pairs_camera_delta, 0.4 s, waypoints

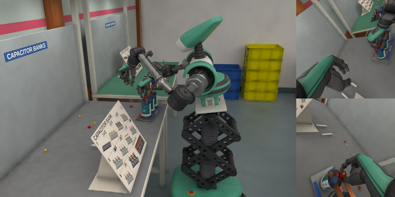R -30 -13 1797, 2 94 35, -97 11 -24, 0, tips 2 36 125, 28 57 125, 7 44 70, -10 41 62, -21 40 56. L -104 -88 1505, 3 93 36, 64 26 -72, 20, tips 15 -29 124, 24 -65 125, 6 -64 125, -10 -40 66, -21 -39 59. Base. Camera 784, -3 -93 -36

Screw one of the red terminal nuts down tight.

R: position x=+0 y=+0 z=+0 grip=+1 thumb thumb_x=+12 thumb_y=+8 thumb_z=-1 index index_x=-6 index_y=-8 index_z=-3 middle middle_x=+0 middle_y=+0 middle_z=+0 ring ring_x=+0 ring_y=+0 ring_z=+0 little little_x=+0 little_y=+0 little_z=+0 | L: grip=-1 thumb thumb_x=+0 thumb_y=+0 thumb_z=+0 index index_x=+0 index_y=+0 index_z=+0 middle middle_x=+0 middle_y=+0 middle_z=+0 ring ring_x=+0 ring_y=+0 ring_z=+0 little little_x=+0 little_y=+0 little_z=+0 | base forward=+0 left=+0 turn_left=+0.0
